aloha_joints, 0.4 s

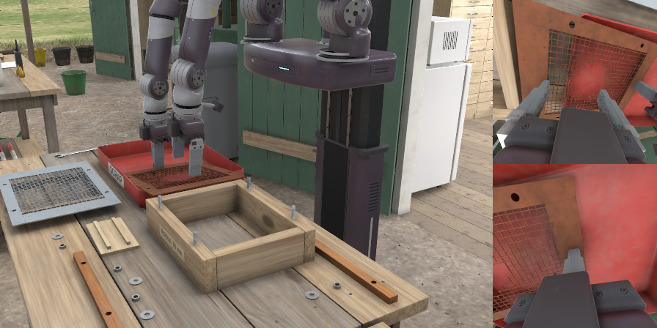R joints -7 51 41 76 -1 12 8, 435 -149 24, 1 0 -100, -1 -100 0, 0. L joints -13 49 22 94 32 15 -19, 441 69 98, 1 -14 -99, -2 -99 14, 94. Torso joints 882. Base. Camera 913 1189 532, -47 -81 -34, -87 50 0
[-0.219, 0.847, 0.381, 1.647, 0.556, 0.263, -0.335, 1.00, -0.120, 0.887, 0.714, 1.325, -0.013, 0.205, 0.146, 0.00, 0.882, 0.000, 0.000, 0.000]

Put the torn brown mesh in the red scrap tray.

[-0.220, 0.850, 0.377, 1.646, 0.551, 0.265, -0.329, 1.00, -0.113, 0.899, 0.714, 1.316, -0.012, 0.202, 0.137, 0.00, 0.882, 0.000, 0.000, 0.000]
